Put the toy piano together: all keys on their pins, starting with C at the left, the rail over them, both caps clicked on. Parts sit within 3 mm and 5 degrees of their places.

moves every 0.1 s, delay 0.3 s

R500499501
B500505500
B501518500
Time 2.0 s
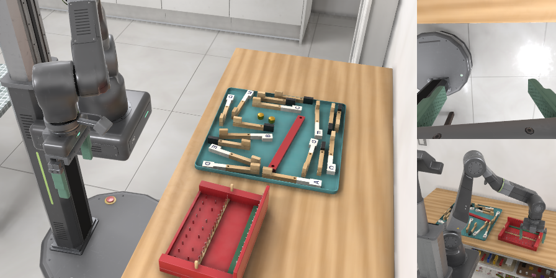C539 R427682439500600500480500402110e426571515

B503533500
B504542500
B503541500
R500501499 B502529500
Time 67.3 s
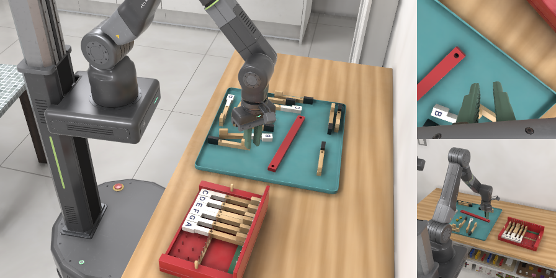C539 R528723515501600500417500444017e486587547

R504510535500468500500
R504508535500469500500
R503506534500471500500
R503504529500475500500
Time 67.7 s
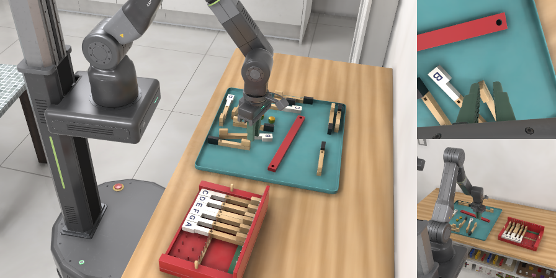C539 R530728531501600500454500411017e491589556

R502502523500480500500
R501500515501486500500
R500499506
R500499501500499500500
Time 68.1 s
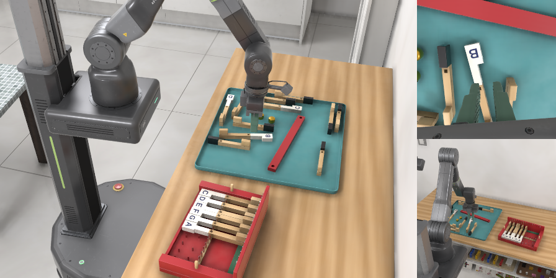C539 R532730544500600499491499400017e493590564

hold
R499500500
hold
hold
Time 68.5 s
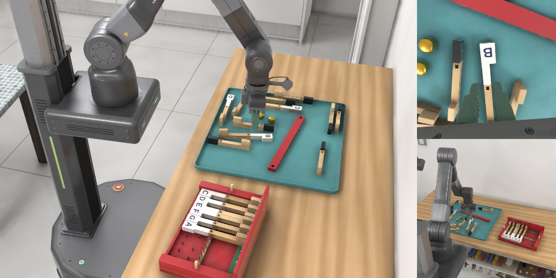C539 R532730545500600500497500400017e493590565

hold
hold
hold
R499499499
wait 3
R499512500500500500503
R499524500
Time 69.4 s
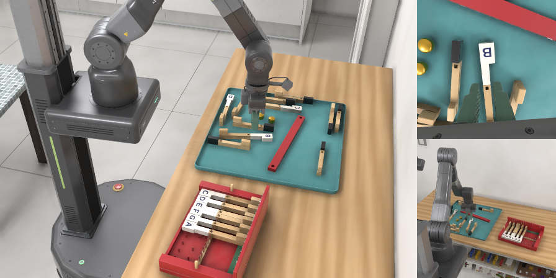C539 R532730545500600500497500400017e493590564

R500525500
R499518500
R499509500
hold
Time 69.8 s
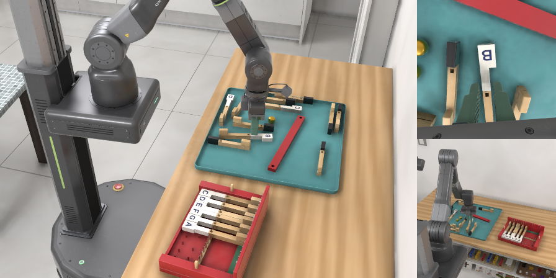C539 R532738545500600500497500400020e499595564

hold
hold
hold
hold
R499500500500500500480
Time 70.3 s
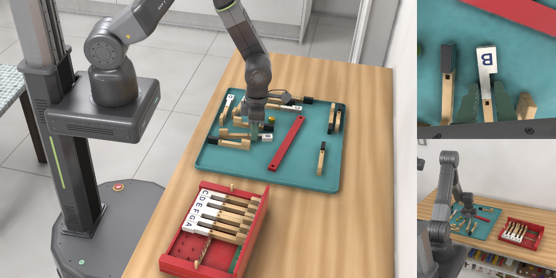C539 R532741545500600500497500400020e500597564

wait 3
R499499500
hold
R499493500
R499482500
R499473500500502500500
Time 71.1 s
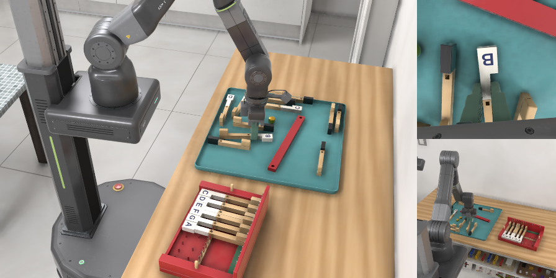C539 R532741545500600500497500400011e500597564

R499470500500505500500
R498470497500512500500
R497471493500520500500
R494473485500525500500
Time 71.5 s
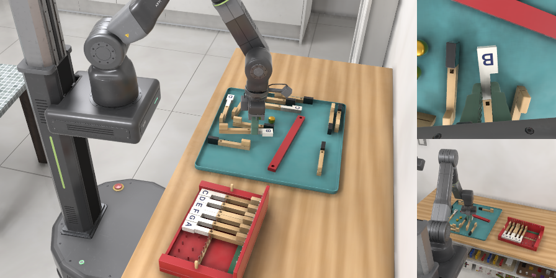C539 R532732545500600500494500400011e493590564

R490476476500530500500
R487482469500533500500
R486488465500533500500
R486493463500533500500
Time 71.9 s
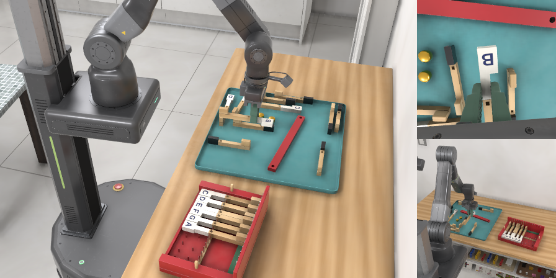C539 R530720540500600500463500407011e483583561

R485497462500533500500
R485499462500533500500
R485499462499533500500
R485499463499533500500
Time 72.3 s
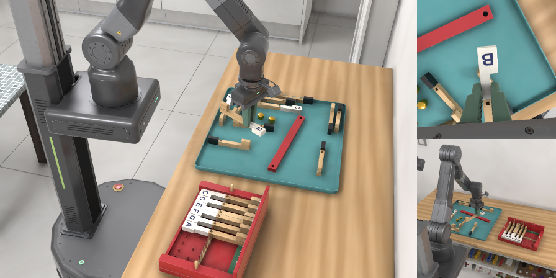C539 R524716524500600500422500438011e479581553

R485499463500533500500
R485499463500533500500
R485500463500533501500
R485500463499533501500
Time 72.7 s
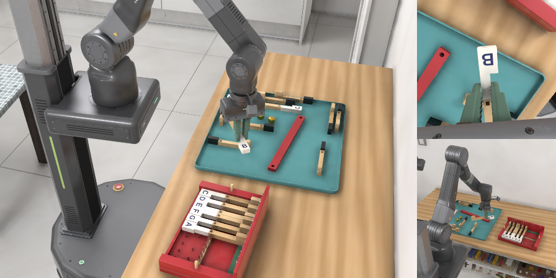C539 R518716508500600500401500484011e477582543

R485499462499534500500
R485499463500534500500
R485500463500533500500
R485501463499533500500
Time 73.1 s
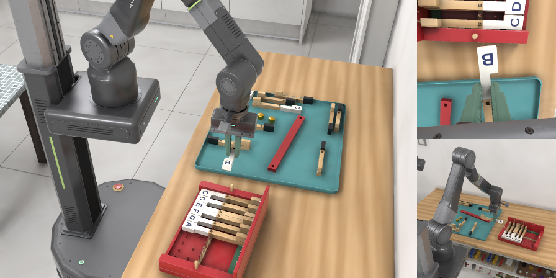C539 R511716491500600500406500535011e475584534

R486502464499533500500
R486503464499533500500
R485502463499533500500
R485502463500533500500
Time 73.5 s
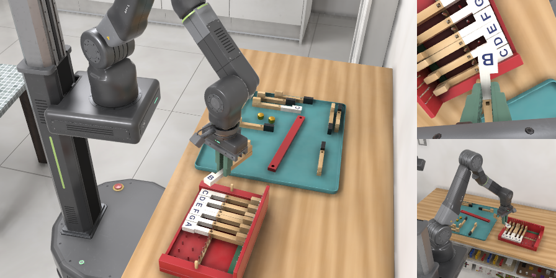C539 R504716472500600500441500581011e472588524

R486502464500533500500
R486502465499532500500
R486501466499531500500
R488501471500527500500
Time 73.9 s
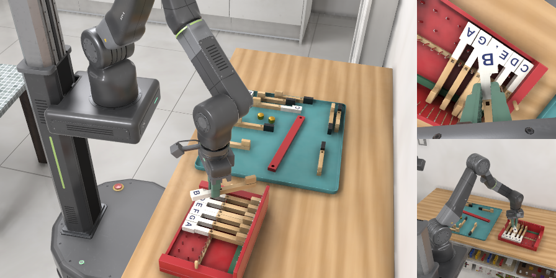C539 R499718457500600501482499598011e470593513

R490500477500521500500
R494499486499514500500
R497499495
hold
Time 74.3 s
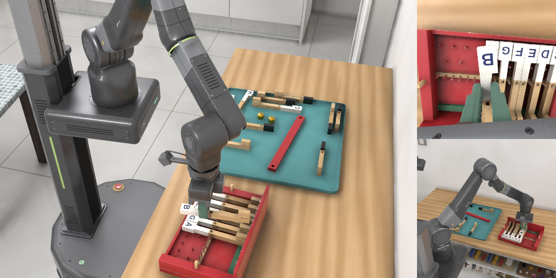C539 R493719442500600501526499597011e468598505

hold
hold
hold
hold
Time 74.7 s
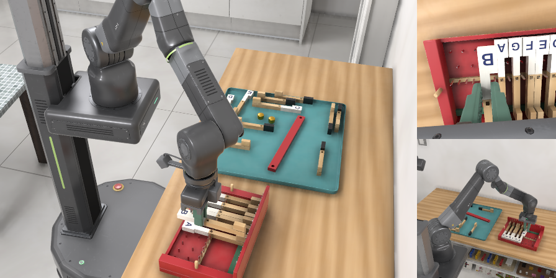C539 R492719440500600500534500594011e468598505

hold
R500498502
hold
R499499502
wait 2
R499509501500499500500
R499520500501498500500
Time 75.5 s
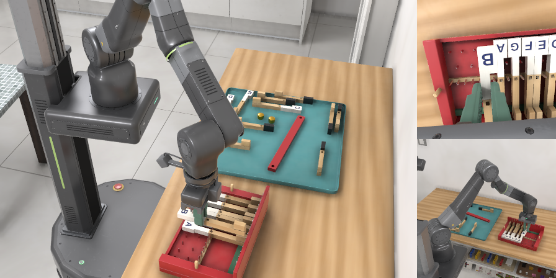C539 R492719440500600500534500594011e468598505

R500523500
R500519501
R499514502
R499510501
R499508501
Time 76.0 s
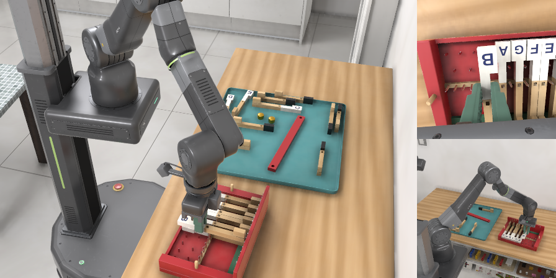C539 R492727440500600501532499595011e470603501

R499508501
R500508501499501500500
R500507501500502500500
R499506501500502499500
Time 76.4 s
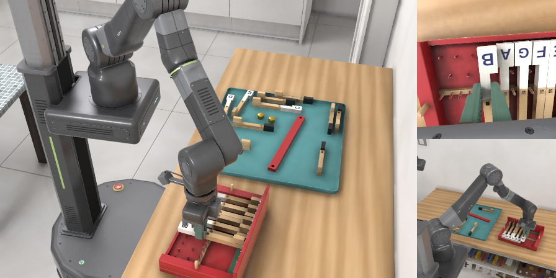C539 R492732440500600501532499595011e471606499

R499505501
R499502501500501500500
R500500501
hold
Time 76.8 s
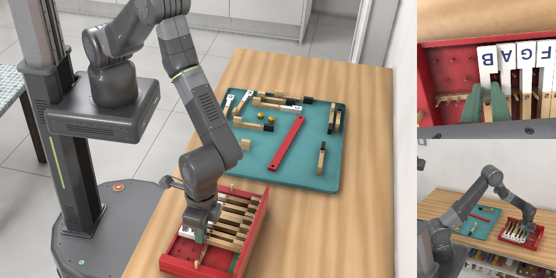C539 R492735440500600501535499594011e472608498

hold
R499499501500500500510
R499499501500500500506
hold
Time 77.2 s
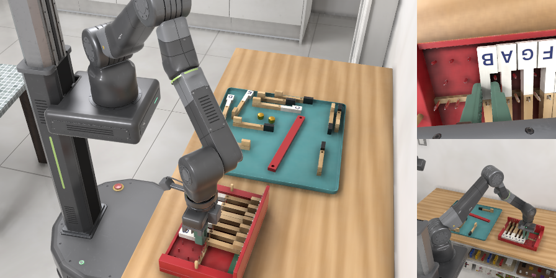C539 R492736440500600501535499594011e472608498

hold
R499497501
R499487501
R500477501499499500500
R500470503499496500500
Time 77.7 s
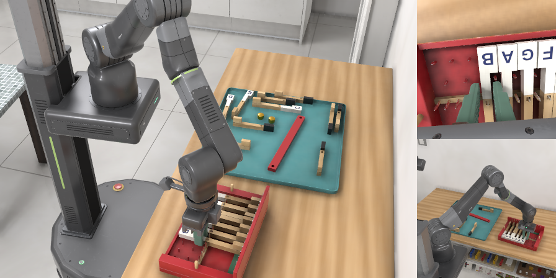C539 R492736440500600501535499594017e472608498

R502468507500491500500
R508470518500483500500
R514476531500476500500
R519484542500472500500
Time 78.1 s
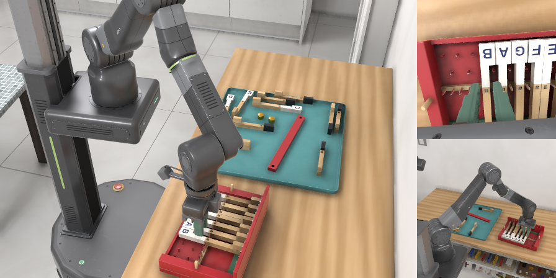C539 R493722442500600500525500597017e469601503

R521491548501470500500
R522496550501469500500
R523498551500469500500
R523499551500469500500
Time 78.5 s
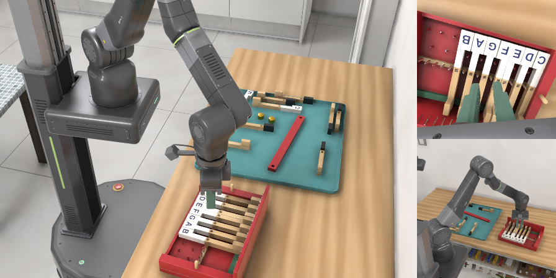C539 R501717458500600500488500599017e471592516

R522499550501470500500
R522499550501470500500
R523499550500469499500
R523499551500469499500
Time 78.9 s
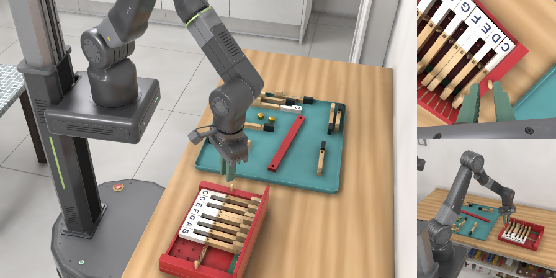C539 R511716480499600500443499582017e476587528

R522499551501469500500
R522499550501469500500
R522500550501470500500
R523500550501470499500
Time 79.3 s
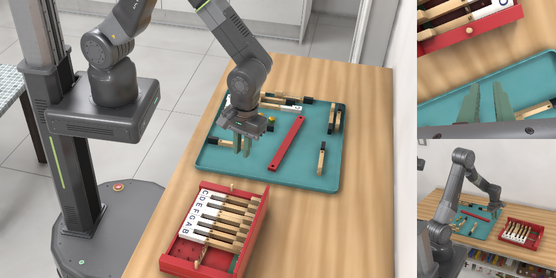C539 R522716502499600500412499547017e480585541

R523500550500469499500
R522502549500469500500
R522506549501469500500
R522510548501469500500
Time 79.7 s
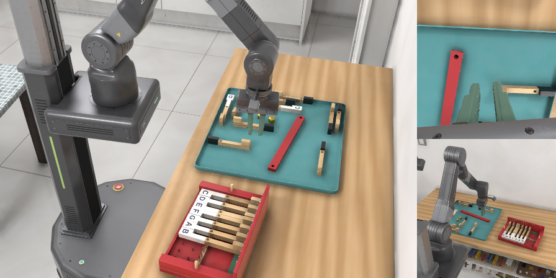C539 R532717524499600500400499501017e484584554

R522512548501470499500
R521515548501470499500
R521515547500469499500
R521515547500469500500
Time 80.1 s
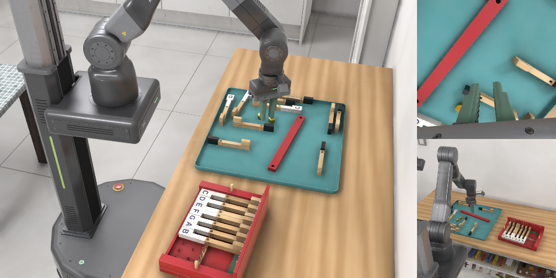C539 R542721546499600500411499455017e491588565

R522514547501470500500
R521511546501471499500
R519508542500473499500
R514504533500479500500
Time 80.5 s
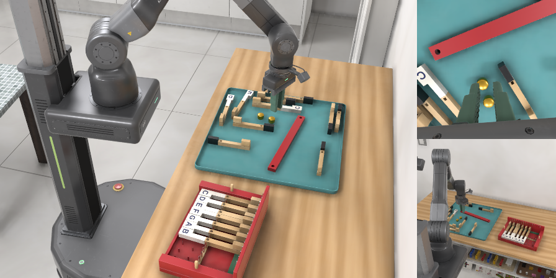C539 R554728569499600500446499416017e498595578

R510502523501486500500
R505500511501493499500
hold
R499499499500500500500
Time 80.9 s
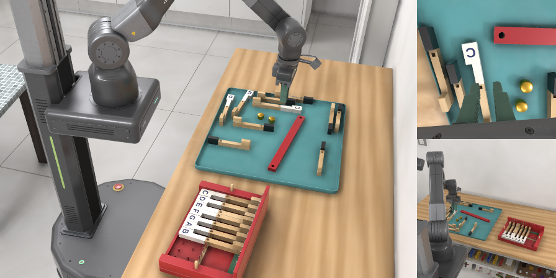C539 R559730582499600500471499404017e501600586

hold
hold
hold
hold
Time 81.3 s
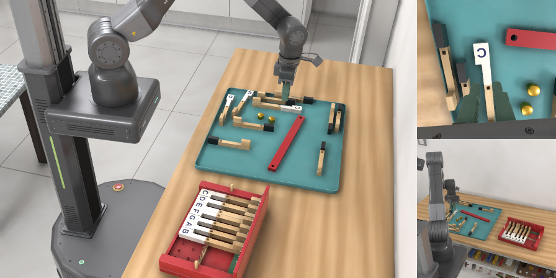C539 R560731583500600500473500404017e502600587

hold
R498499498
R498499497
R499499498
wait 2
R499511500500499500503
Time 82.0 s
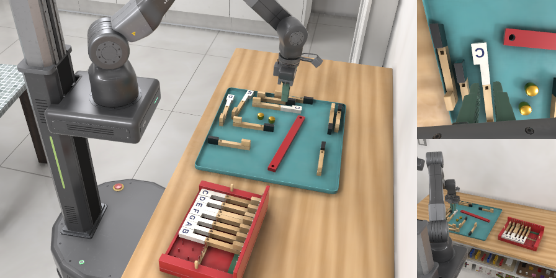C539 R560730582500600500473500404017e501600586

R500521500
R500522500
R499516500
R499508500
hold
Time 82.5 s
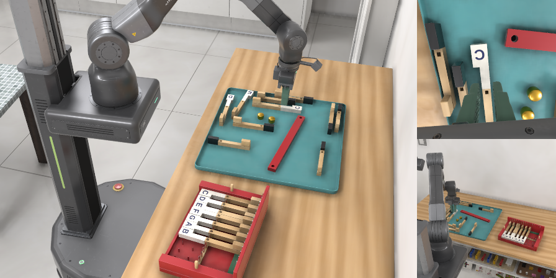C539 R560737582500600500474500403017e505604587

hold
hold
hold
hold
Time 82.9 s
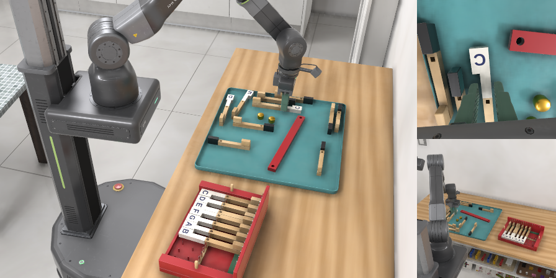C539 R560740582500600500474500403020e506606588

R499499499500500500480
hold
hold
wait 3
R499494500
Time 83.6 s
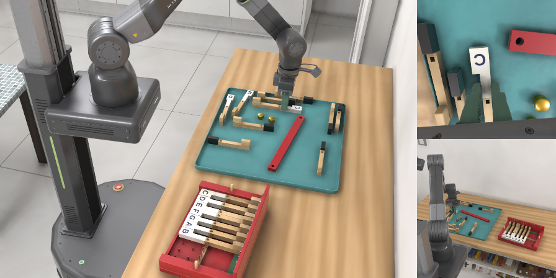C539 R560740582500600500474499403012e506606588

R499483500
R498473499500502499500
R498467499500505500500
R497465494501510500500
R494464486501517500500
R487468475500524500500
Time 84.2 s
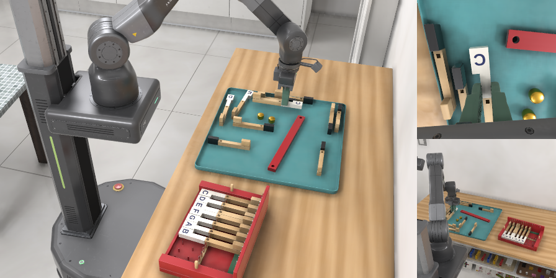C539 R560732582500600500472500404012e501599586

R482476463500527500500
R479485455500528500500
R477493452500529501500
R476498452499529501500
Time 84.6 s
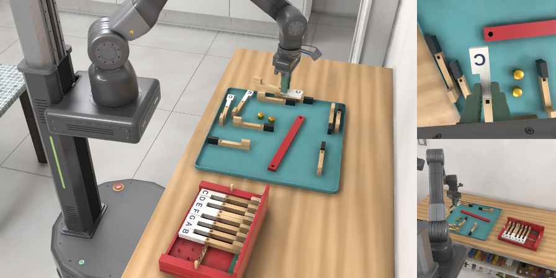C539 R556717574500600500445500416012e492590579

R476499452499529500500
R476499452500529500500
R477499452500529500500
R477499452499529500500
